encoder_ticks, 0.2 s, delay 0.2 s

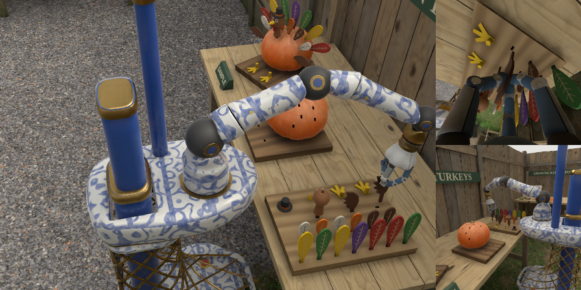R joints -8 63 -41 57 32 82 65, 611 -104 157, -21 0 -98, -2 -100 1, 1, tips 0 -11 145, 5 6 143, -5 6 144. Torso joints 515. Base. Camera -123 -958 1230, 16 72 -68, 98 -22 0
1954,2768,1583,2702,2417,2976,2786,1,0,-11,145,5,6,143,-5,6,144,515,0,0,2048

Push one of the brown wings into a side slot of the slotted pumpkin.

1953,2759,1585,2708,2416,2978,2778,13,0,10,133,-15,-8,126,15,-8,127,515,0,0,2048
